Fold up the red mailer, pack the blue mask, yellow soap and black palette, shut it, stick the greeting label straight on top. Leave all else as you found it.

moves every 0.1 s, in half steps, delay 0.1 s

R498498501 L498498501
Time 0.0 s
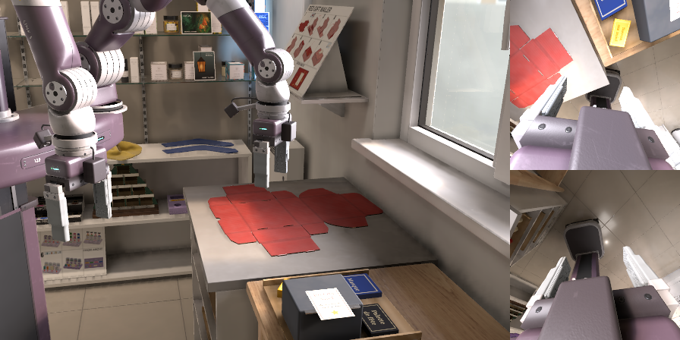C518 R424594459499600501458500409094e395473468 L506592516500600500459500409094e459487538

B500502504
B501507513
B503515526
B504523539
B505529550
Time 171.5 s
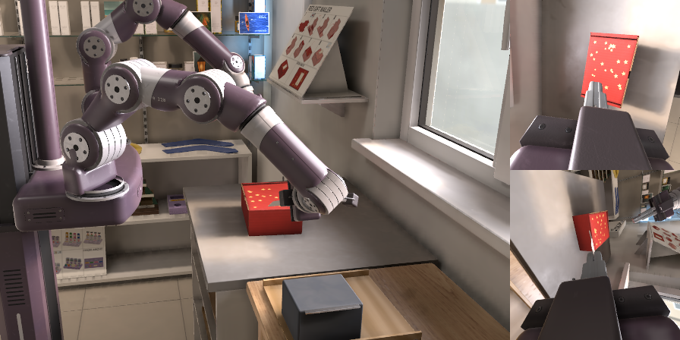C518 R516606525480540589491408539000e475543493 L503598602539587470408537489000e425506613

hold
R490502539500526500500 L508530517493498508500
R482508573502552499500 L518562529490496516500
R478508587500564497500 L522574537488496520500
R478508587499564498500 L522574537487496518500
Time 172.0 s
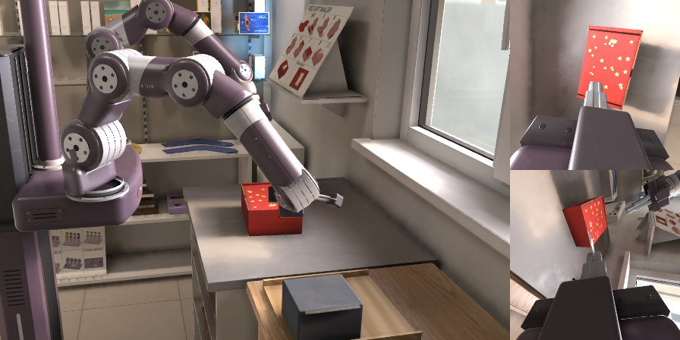C518 R514608538508540591503408540000e465533499 L507608607530589466405527485000e436513617

R478506584500564500500 L522574534487494518500
R478504584500564500500 L519568531488494517500
R478502584503564500500 L511542520493496511500
R476502586503564500500e440476582 L502514509e511516507
R476502578501560502500e452482584 Le500502500
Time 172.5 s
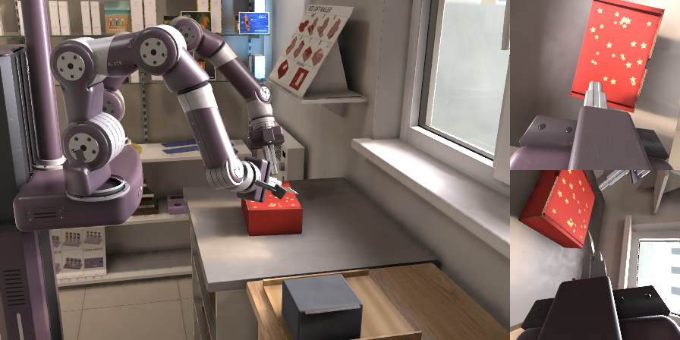C518 R509610561558540571525408531000e447523518 L511622613520589459403513480000e448525624

R477502570501556502500
R481506569501556502500
R481514572501556502500
R479520576500556503500
R479524579498560501500
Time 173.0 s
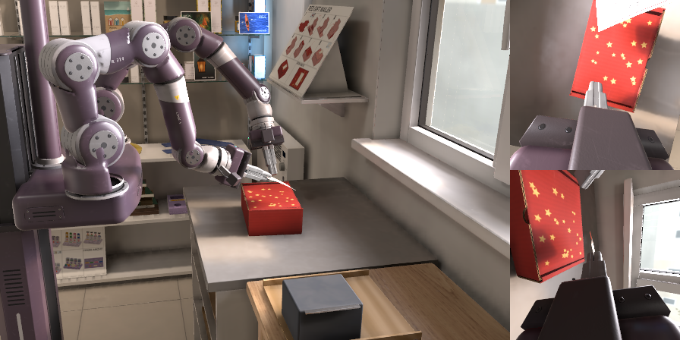C518 R505613580585541532539409514000e437525542 L511622613521589459403514480000e448525624

R477526570500554503500
R480518539500530503500
R490504510
hold
hold
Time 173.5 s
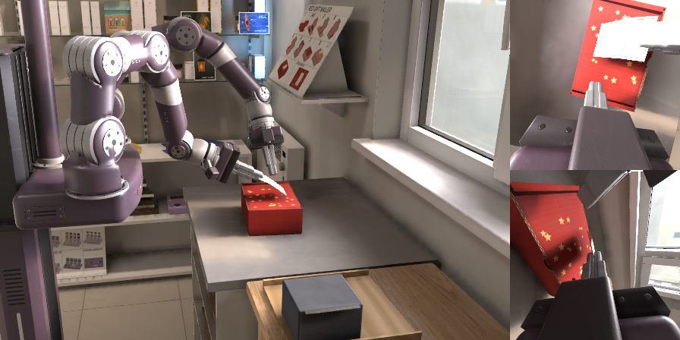C518 R501617589590542510542409505000e435530557 L511622613521589459403514480000e448525624

hold
hold
R500498500 L499498498
R500498497
hold
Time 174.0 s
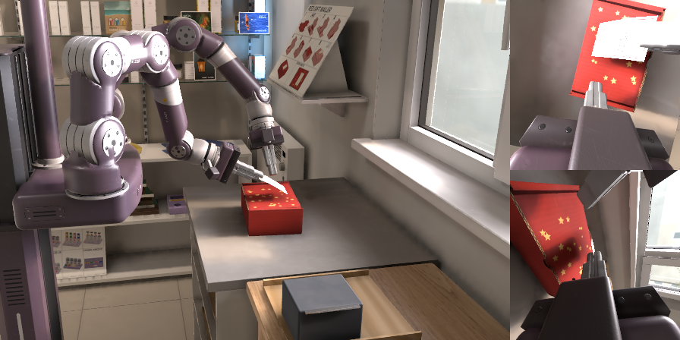C518 R502617589590542510542409505000e435530557 L511622613521589459403514480000e448525624

hold
hold
R496514495500498500500 L511498468493500501500
R495530494 L523498436484502503500
R497532493503498500500 L528498423480502503500
R499524496 L528498423480502503500
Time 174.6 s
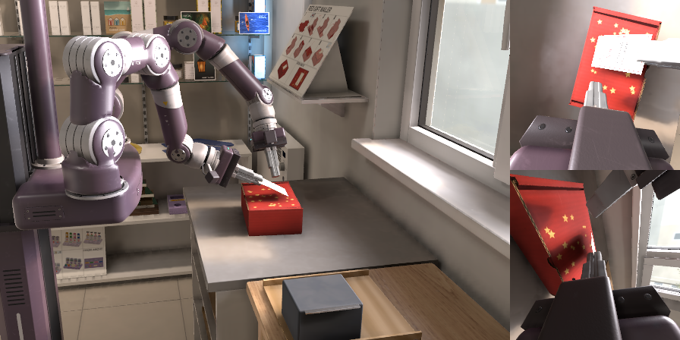C518 R501620589590542511542409505000e436532558 L513622606520587454403511480000e450527622

R499518498 L528496423480502503500
R496520498 L525500429481502502500
R497520500 L516518456487500500500
R499518498 L505534483
R499510498 L499536496
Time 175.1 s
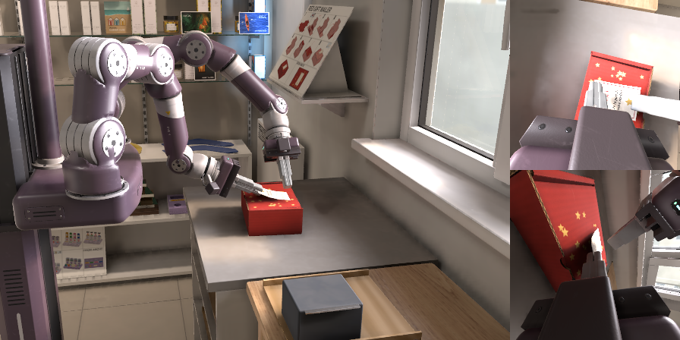C518 R501627588590542512542409505000e437538560 L520625589516579441402505480000e458536617

L499528498
L499516498
hold
hold
R499496498500500500510
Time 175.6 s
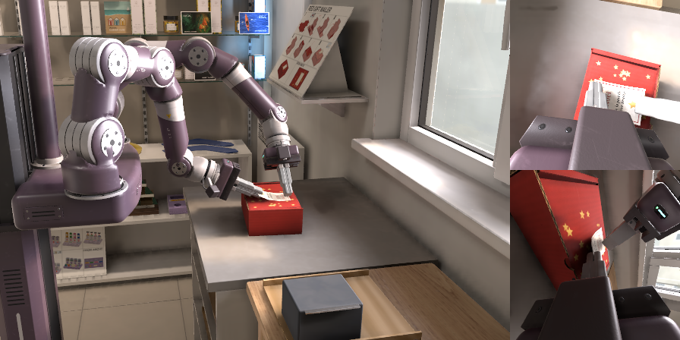C518 R501628588590542512542409505000e438539561 L520628589517578440402506480000e459538617

R499492498500500500509
hold
R497496500501500502500
R490498498499500508500
R482500497497500515500
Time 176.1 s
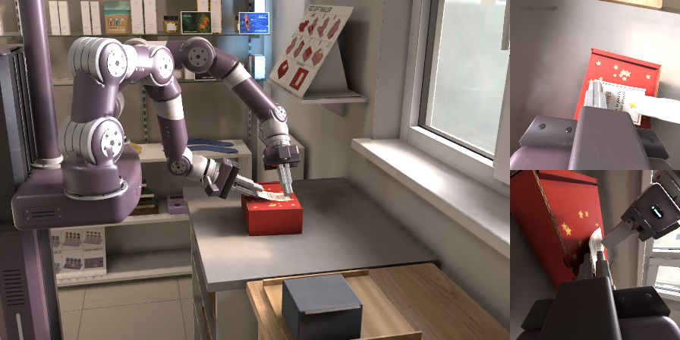C518 R500627588590543512543410505009e437536560 L520628589517578440402506480000e459538617

R471500495496500524500
R466498496497500528500
R479498496498500520500
R494500499
hold
